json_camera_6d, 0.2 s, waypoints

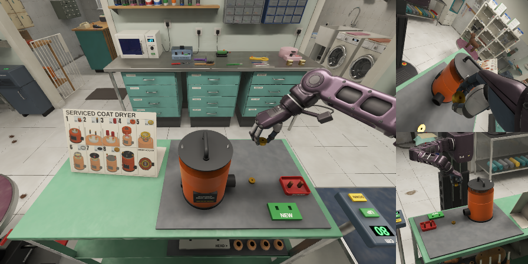R 203 26 499, 0 75 66, -100 5 -5, 19, tips 13 23 104, 20 55 106, 5 54 105, -8 35 47, -18 35 43. Base. Camera 652, 0 -75 -66
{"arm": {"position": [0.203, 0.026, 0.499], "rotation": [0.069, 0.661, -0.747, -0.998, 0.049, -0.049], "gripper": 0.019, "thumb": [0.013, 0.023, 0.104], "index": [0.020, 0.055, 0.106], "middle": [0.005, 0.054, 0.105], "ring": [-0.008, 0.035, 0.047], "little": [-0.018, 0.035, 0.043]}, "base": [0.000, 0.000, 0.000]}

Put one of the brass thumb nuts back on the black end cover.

{"arm": {"position": [0.156, 0.002, 0.479], "rotation": [0.138, 0.656, -0.742, -0.990, 0.094, -0.101], "gripper": 0.005, "thumb": [0.015, 0.042, 0.097], "index": [0.018, 0.044, 0.102], "middle": [0.004, 0.045, 0.101], "ring": [-0.008, 0.035, 0.047], "little": [-0.018, 0.035, 0.042]}, "base": [0.000, 0.000, 0.000]}
